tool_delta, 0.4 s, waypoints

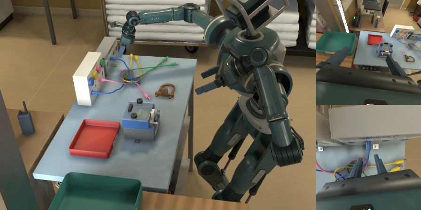R -241 1090 1938, -38 92 1, 1 -1 100, 34. L 117 787 1177, -85 51 15, 24 12 96, 110. Base. Camera 1189, -2 60 80, 100 4 0

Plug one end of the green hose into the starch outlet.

R453495467528499432500 L500500500 B500500500
